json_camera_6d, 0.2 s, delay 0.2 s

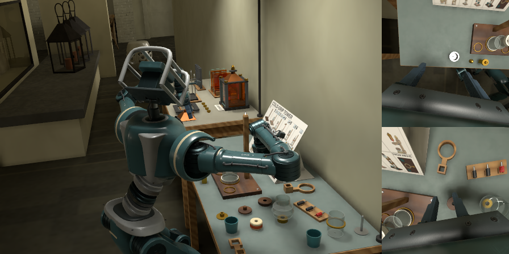R 332 175 1643, 33 82 48, 51 27 -81, 34. L -2 -70 1991, 31 89 33, 0 35 -94, 92. Base. Camera 897, -7 -93 -35
{"right": {"position": [0.332, 0.175, 1.643], "rotation": [0.793, -0.511, 0.332, 0.514, 0.268, -0.815], "gripper": 0.034}, "left": {"position": [-0.002, -0.070, 1.991], "rotation": [0.951, -0.289, -0.113, -0.004, 0.352, -0.936], "gripper": 0.092}, "base": [0.000, 0.000, 0.000]}

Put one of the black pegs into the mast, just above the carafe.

{"right": {"position": [0.403, 0.232, 1.598], "rotation": [0.817, -0.513, 0.265, 0.453, 0.285, -0.845], "gripper": 0.034}, "left": {"position": [-0.002, -0.070, 1.991], "rotation": [0.951, -0.289, -0.112, -0.004, 0.353, -0.936], "gripper": 0.092}, "base": [0.000, 0.000, 0.000]}
